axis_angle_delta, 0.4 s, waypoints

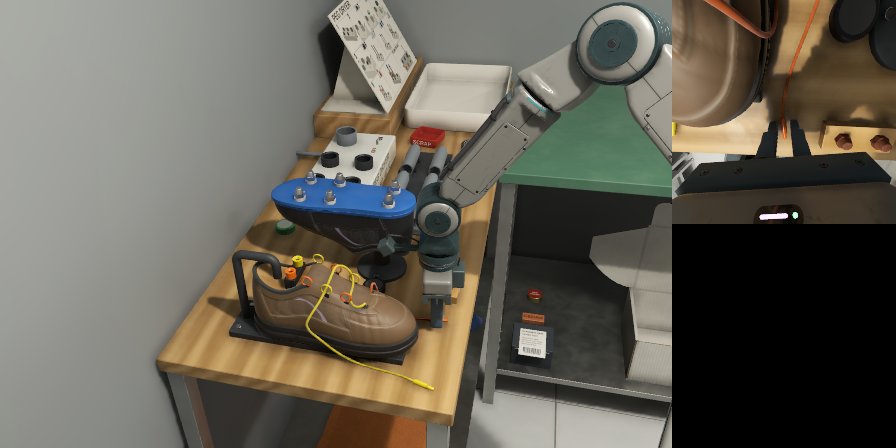R 554 -44 14, -1 0 -100, 42 -91 0, 18. Camera 184 746 786, 49 -68 -55, -83 -55 -6

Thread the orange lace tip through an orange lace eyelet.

position: 1.6 0.8 1.1
